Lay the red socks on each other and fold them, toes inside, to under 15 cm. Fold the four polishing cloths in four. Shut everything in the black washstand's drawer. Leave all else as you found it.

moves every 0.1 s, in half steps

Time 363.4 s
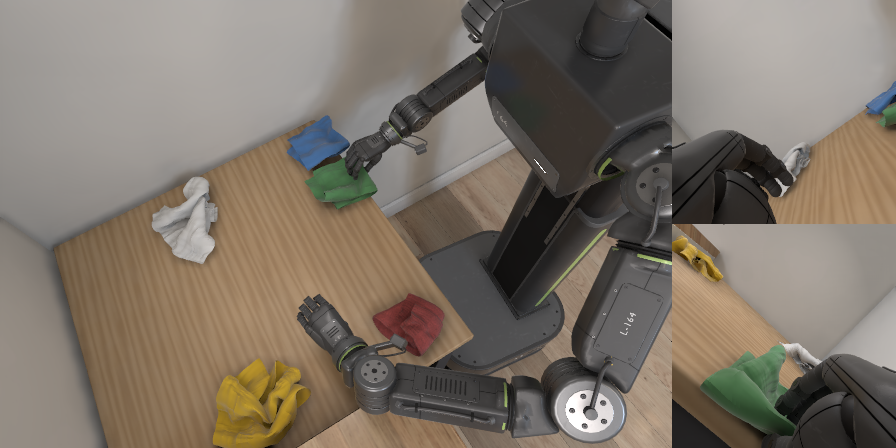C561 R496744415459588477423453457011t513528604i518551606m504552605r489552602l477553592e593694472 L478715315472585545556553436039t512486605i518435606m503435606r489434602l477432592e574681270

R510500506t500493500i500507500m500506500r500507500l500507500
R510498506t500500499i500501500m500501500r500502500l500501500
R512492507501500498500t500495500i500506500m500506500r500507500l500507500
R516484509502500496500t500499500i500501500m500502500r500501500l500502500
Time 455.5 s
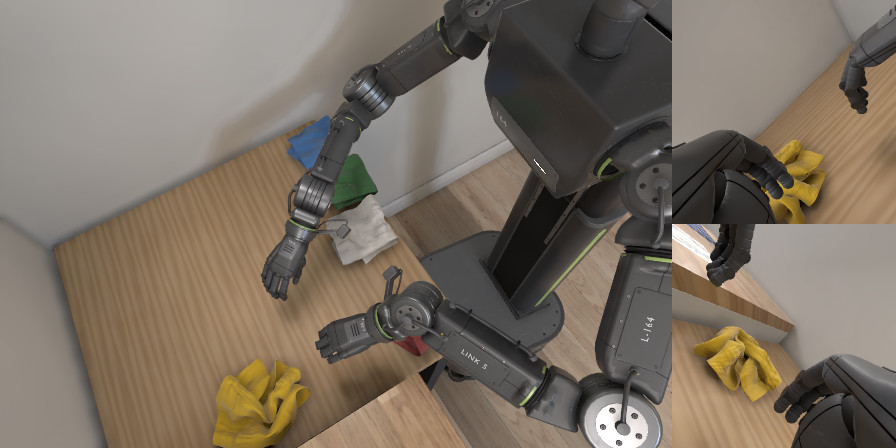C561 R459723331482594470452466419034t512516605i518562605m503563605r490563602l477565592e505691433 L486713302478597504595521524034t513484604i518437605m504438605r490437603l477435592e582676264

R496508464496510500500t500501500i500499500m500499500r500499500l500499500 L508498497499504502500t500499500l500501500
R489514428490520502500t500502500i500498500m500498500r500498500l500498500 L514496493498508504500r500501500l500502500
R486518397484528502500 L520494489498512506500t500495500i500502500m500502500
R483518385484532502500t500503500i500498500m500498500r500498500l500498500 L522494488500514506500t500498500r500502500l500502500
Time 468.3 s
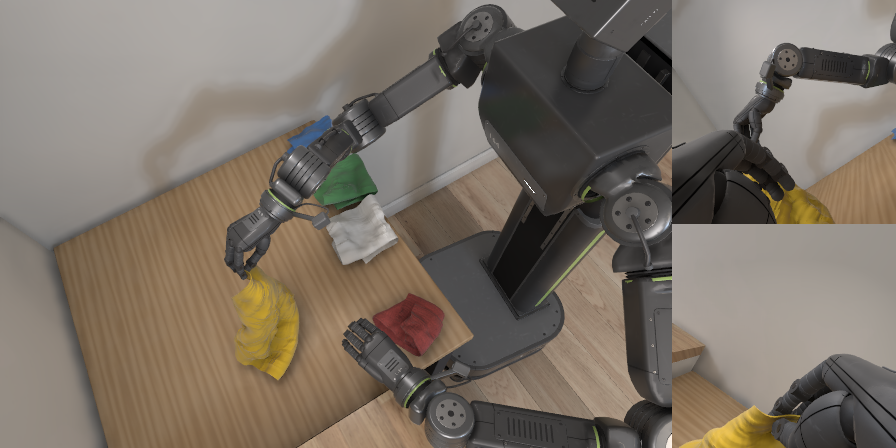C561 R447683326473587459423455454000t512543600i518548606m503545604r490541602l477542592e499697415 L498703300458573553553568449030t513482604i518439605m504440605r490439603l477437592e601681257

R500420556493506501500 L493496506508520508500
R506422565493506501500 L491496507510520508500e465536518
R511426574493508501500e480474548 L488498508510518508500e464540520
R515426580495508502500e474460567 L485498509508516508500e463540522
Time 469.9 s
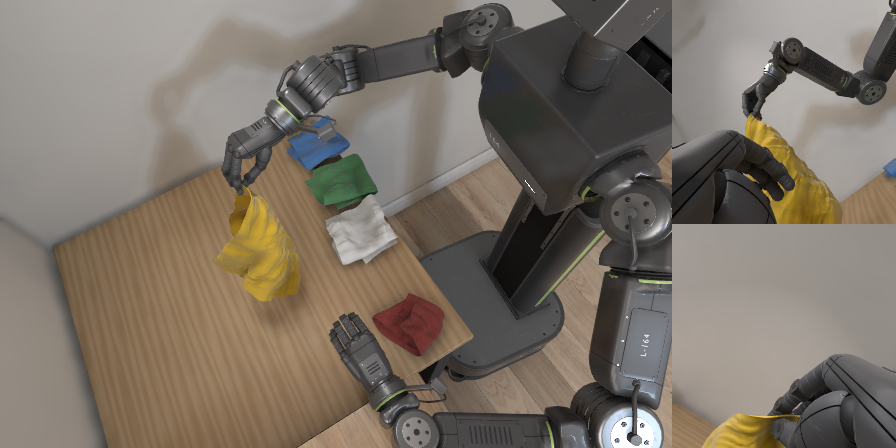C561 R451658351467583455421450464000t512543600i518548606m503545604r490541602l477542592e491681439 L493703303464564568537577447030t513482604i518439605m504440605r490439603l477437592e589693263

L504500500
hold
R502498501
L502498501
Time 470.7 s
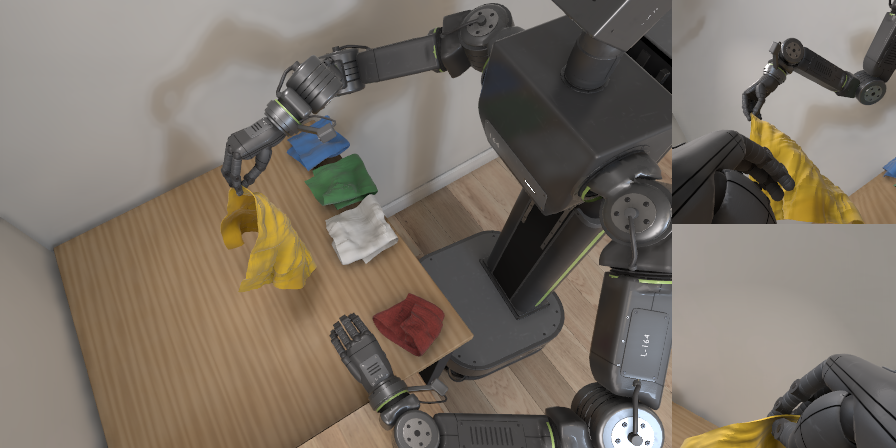C561 R451658351467583455421450464000t512543600i518548606m503545604r490541602l477542592e491681438 L494703303464564568537577447030t513482604i518439605m504440605r490439603l477437592e589693263

hold
hold
hold
hold
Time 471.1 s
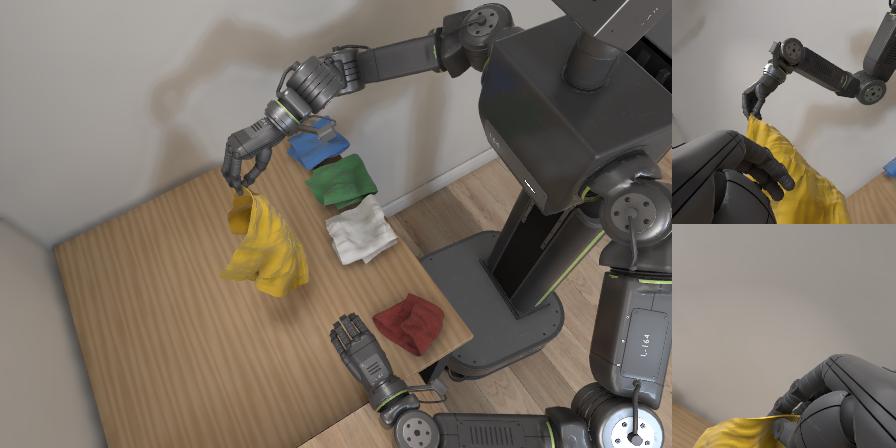C561 R451658351467583455421450464000t512543600i518548606m503545604r490541602l477542592e491681438 L494703303464564568537577447030t513482604i518439605m504440605r490439603l477437592e589693263

hold
hold
hold
hold
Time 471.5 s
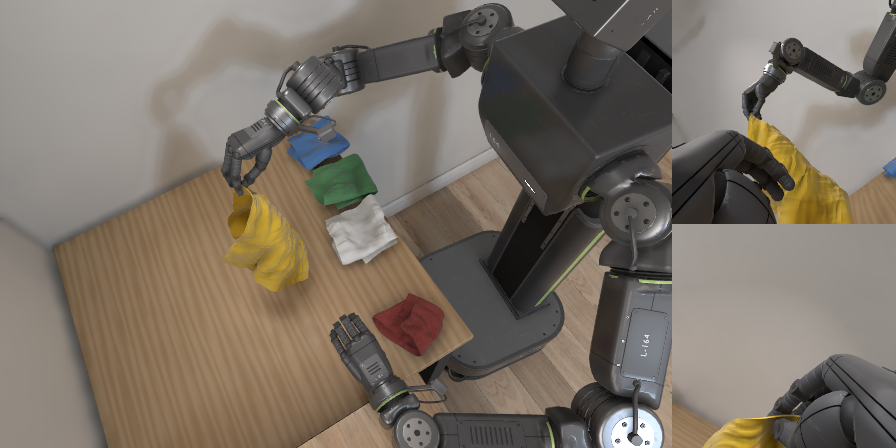C561 R451658351467583455421450464000t512543600i518548606m503545604r490541602l477542592e491681438 L494703303464564568537577447030t513482604i518439605m504440605r490439603l477437592e589693263

hold
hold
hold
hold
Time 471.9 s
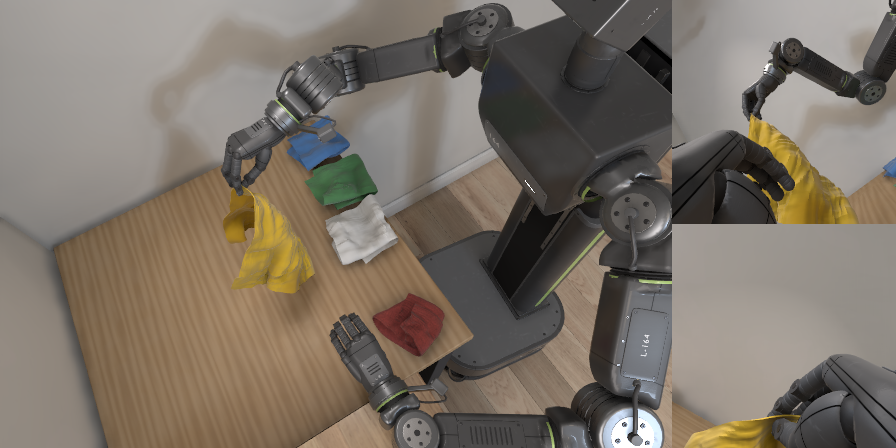C561 R451658351467583455421450464000t512543600i518548606m503545604r490541602l477542592e491681438 L494703303464564568537577447030t513482604i518439605m504440605r490439603l477437592e589693263

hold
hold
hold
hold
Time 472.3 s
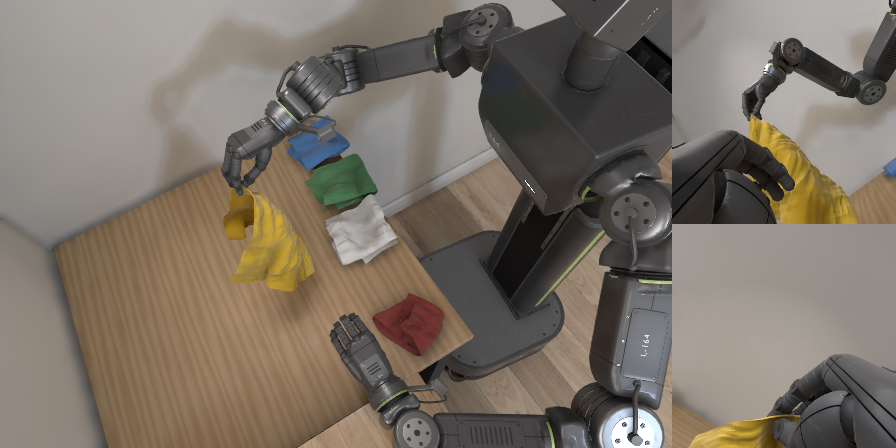C561 R451658351467583455421450464000t512543600i518548606m503545604r490541602l477542592e491681438 L494703303464564568537577447030t513482604i518439605m504440605r490439603l477437592e589693263

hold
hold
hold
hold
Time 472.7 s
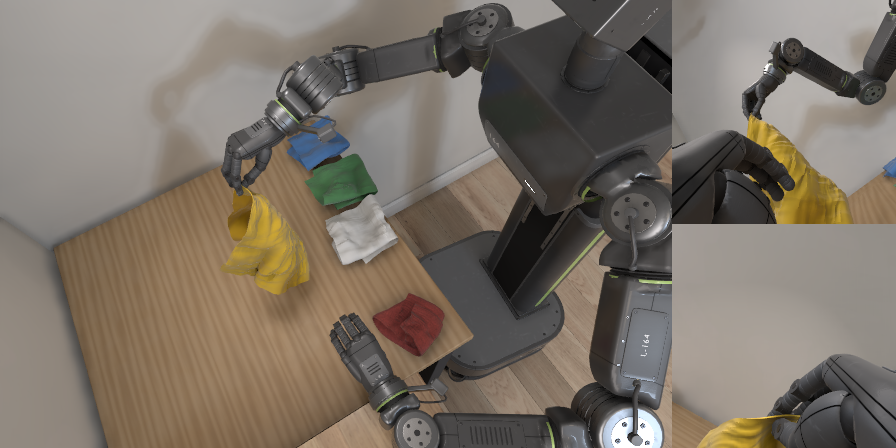C561 R451658351467583455421450464000t512543600i518548606m503545604r490541602l477542592e491681438 L494703303464564568537577447030t513482604i518439605m504440605r490439603l477437592e589693263

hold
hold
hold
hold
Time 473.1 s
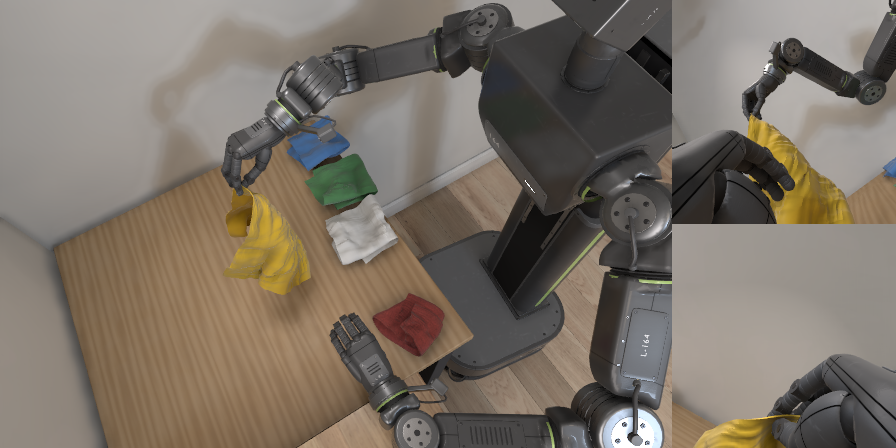C561 R451658351467583455421450464000t512543600i518548606m503545604r490541602l477542592e491681438 L494703303464564568537577447030t513482604i518439605m504440605r490439603l477437592e589693263

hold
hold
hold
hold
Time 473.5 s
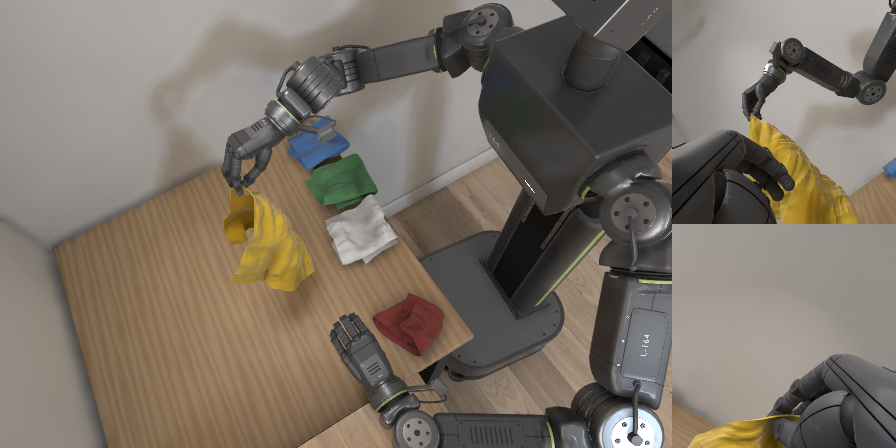C561 R451658351467583455421450464000t512543600i518548606m503545604r490541602l477542592e491681438 L494703303464564568537577447030t513482604i518439605m504440605r490439603l477437592e589693263

R504498502499488502500e500490522 L496496500506496490500
R506498502498476504500e502482538 L487496499513490479500e492510508
R506500502498466504500 L481494499516486472500e491508507
R505500504498464506500 L479492498517482468500
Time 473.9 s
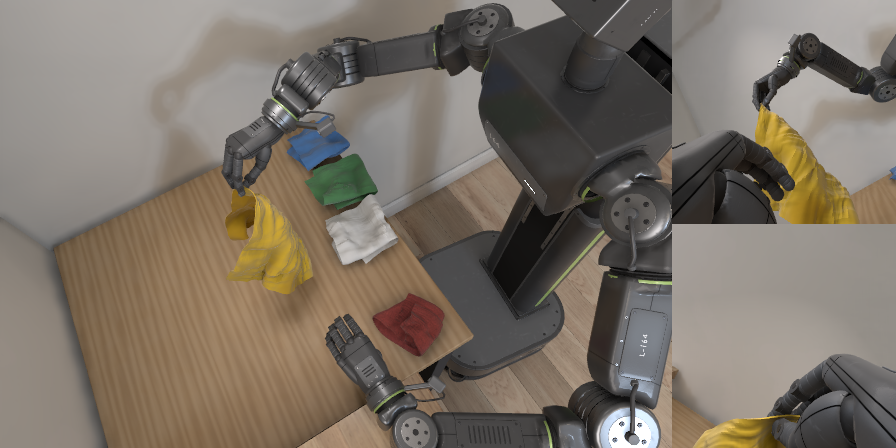C561 R451658351472583451427449455000t512543600i518548606m503545604r490541602l477542592e491679443 L492702303468563570547575454030t513482604i518439605m504440605r490439603l477437592e588694264

R506500502498462506500 L479492498518482466500
R506498502498460506500 L479492498521482465500
R506498502498460506500 L479492498521482465500
R506498502498460506500 L479494498520482467500
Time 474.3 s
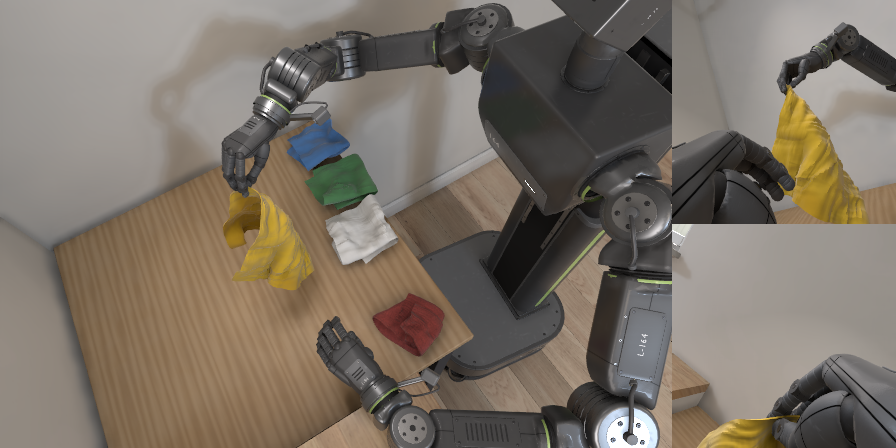C561 R452658351481582446440446441000t512543600i518547606m503545604r490541602l477542592e492678447 L488701302472561574565569468030t513482604i518439605m504440605r490439603l477437592e588693264

R506498502498460506500 L479494498520482467500
R506498500500460506500 L480494496518482466500
R506498500500460506500r500499500 L480492496518482466500
R506496500498462506500 L480492496518482466500
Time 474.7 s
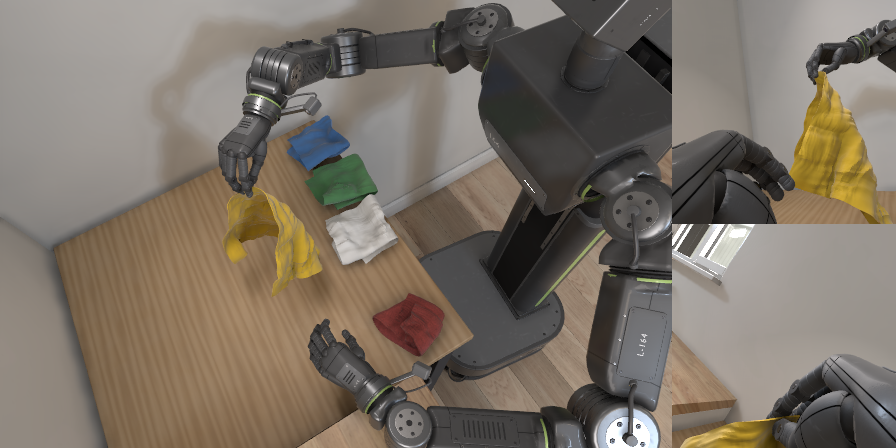C561 R453658350489581443454445431000t512543600i518547606m503545604r490540602l477542592e492678449 L485700302476558578578560480030t513482604i518439605m504440605r490439603l477437592e587691263

R506496500498462506500 L479492498520482467500
R506496500497460507500 L479494498521482465500
R506498500498460506500 L479494498521482465500e487472490
R506498500498460506500 L480492496520482467500
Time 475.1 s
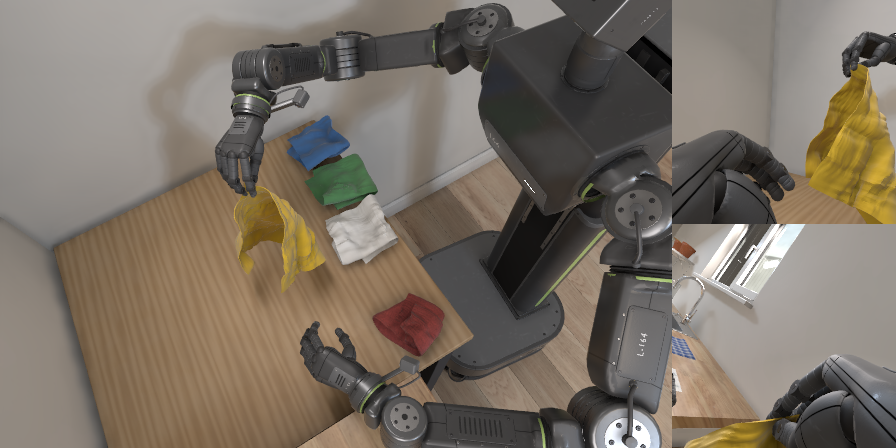C561 R454658350501580441474443422000t512543600i518546605m502545605r490540602l477542592e492678447 L481699301479553582590543495030t513482604i518439605m504440605r490439603l477437592e585687261

R506498500498460506500 L480492496518482466500
R507498499498460506500 L480492496518482466500
R507498499500460506500 L480494496519482465500
R507498499500462506500 L482494497517482468500
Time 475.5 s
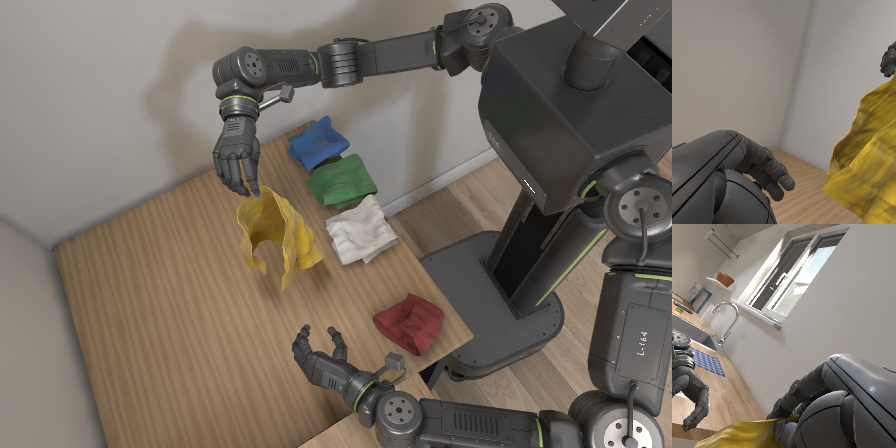C561 R455658350511580441493442419000t511543600i518546605m502545605r490540602l477542592e490678442 L478698300480548586596525508030t513482604i518439605m504440605r490439603l477437592e583683260

R504498500498472506500 L487494499514486477500
R504498502498484504500l500499500 L494496500507492488500
L499498502
hold
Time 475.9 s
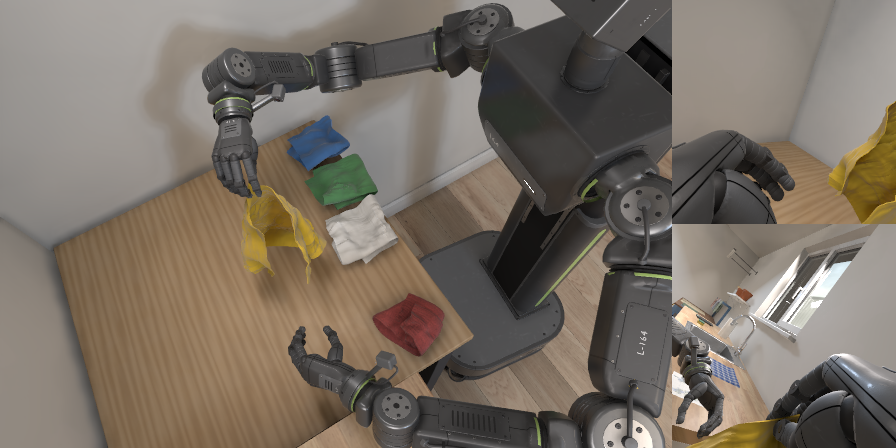C561 R456658350515580442502441419000t511543600i518546605m502546605r490540602l476541592e490677438 L476698300480545587598518514030t513482604i518439605m504440605r490439603l477437592e582680259

hold
hold
hold
Rm502490495
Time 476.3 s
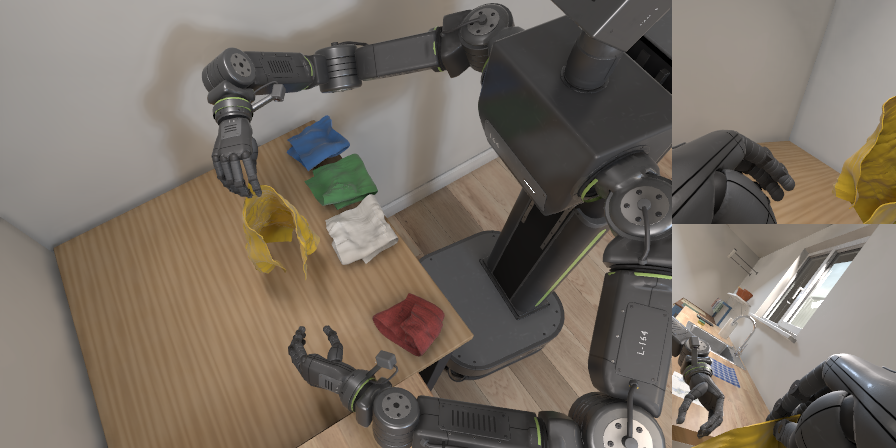C561 R456658350515580442502441419000t511543600i518546605m502546605r490540602l476541592e490677438 L476698300480545587598517514030t513482604i518439605m504440605r490439603l477437592e582680259

hold
hold
Rm500489494
hold
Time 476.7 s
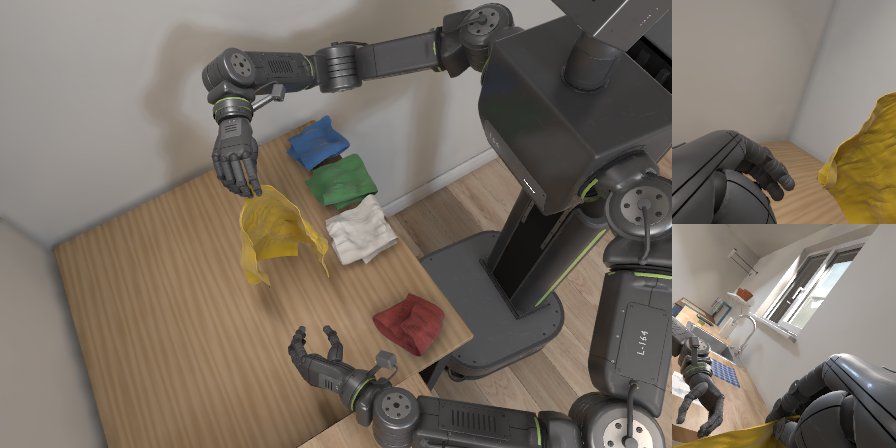C561 R456658350515580442502441419000t511543600i519546605m503546606r490540602l476541592e490677438 L476698300480545587598517514030t513482604i518439605m504440605r490439603l477437592e582680259

hold
hold
Rt506523484
hold
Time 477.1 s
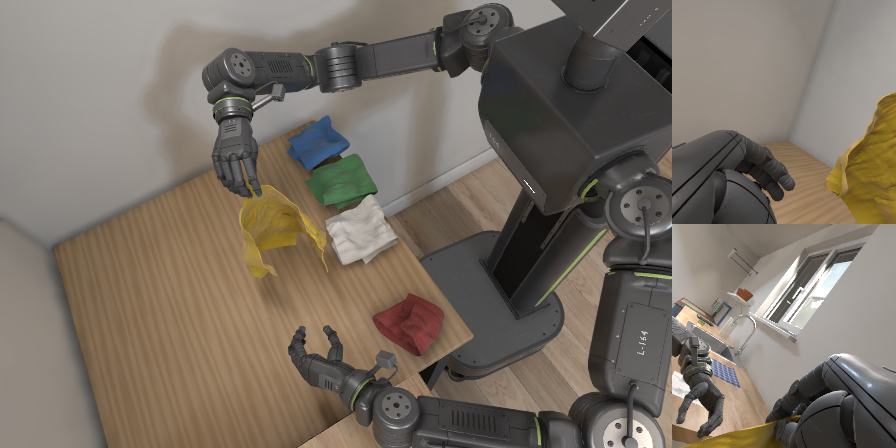C561 R456658350515580442502441419000t511543600i518546605m502546605r490540602l476541592e490677438 L476698300480545587598517514030t513482604i518439605m504440605r490439603l477437592e582680259

hold
hold
hold
hold
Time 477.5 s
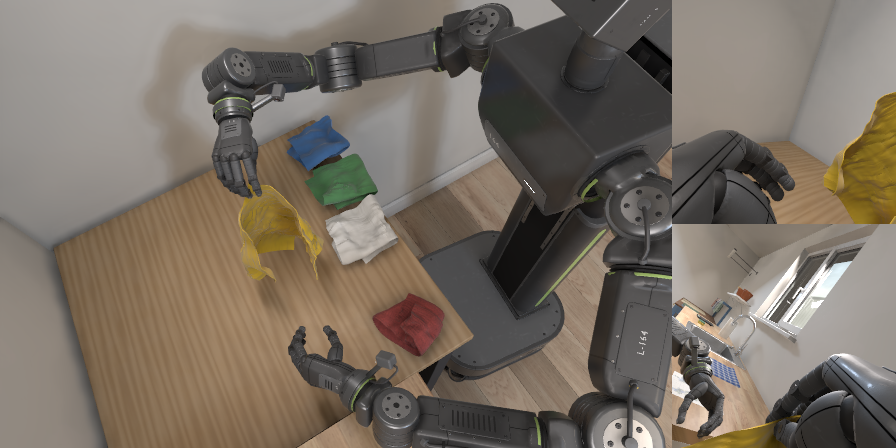C561 R456658350515580442502441419000t511543600i518546605m502546605r490540602l476541592e490677438 L476698300480545587598517514030t513482604i518439605m504440605r490439603l477437592e582680259

hold
hold
hold
hold
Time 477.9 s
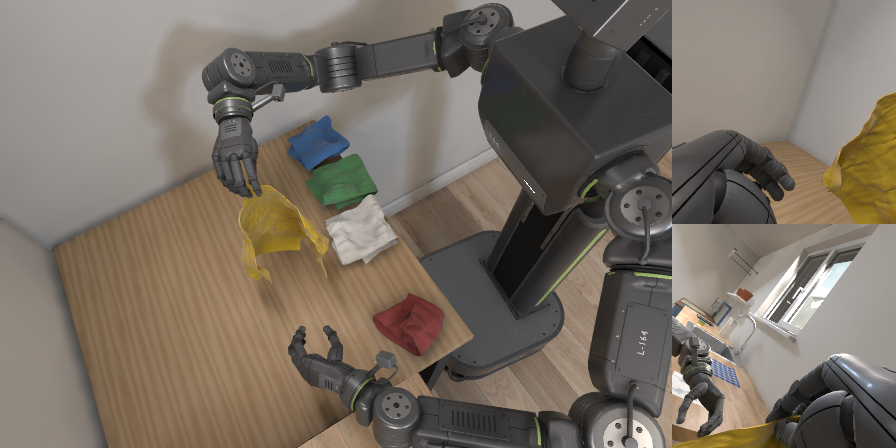C561 R456658350515580442502441419000t511543600i518546605m502546605r490540602l476541592e490677438 L476698300480545587598517514030t513482604i518439605m504440605r490439603l477437592e582680259

hold
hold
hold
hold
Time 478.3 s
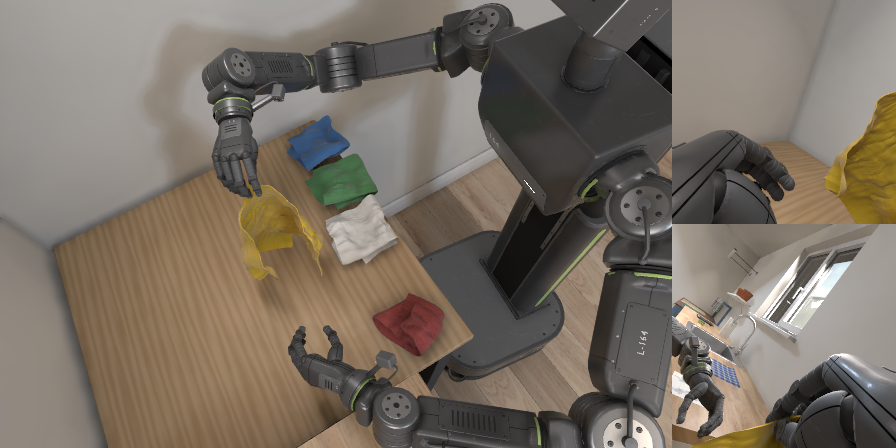C561 R456658350515580442502441419000t511543600i518546605m502546605r490540602l476541592e490677438 L476698300480545587598517514030t513482604i518439605m504440605r490439603l477437592e582680259

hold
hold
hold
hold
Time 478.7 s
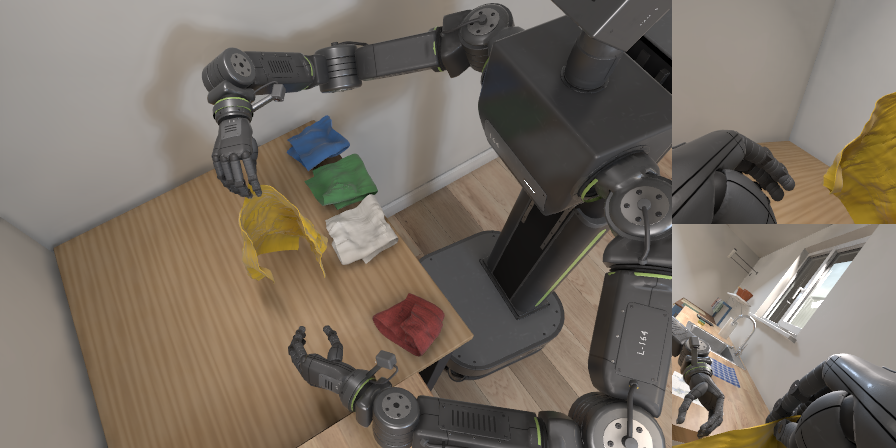C561 R456658350515580442502441419000t511543600i518546605m502546605r490540602l476541592e490677438 L476698300480545587598517514030t513482604i518439605m504440605r490439603l477437592e582680259

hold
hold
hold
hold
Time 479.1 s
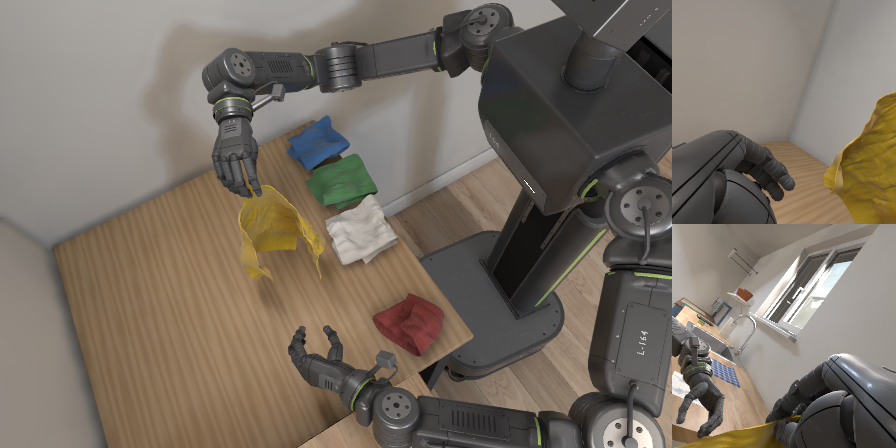C561 R456658350515580442502441419000t511543600i518546605m502546605r490540602l476541592e490677438 L476698300480545587598517514030t513482604i518439605m504440605r490439603l477437592e582680259

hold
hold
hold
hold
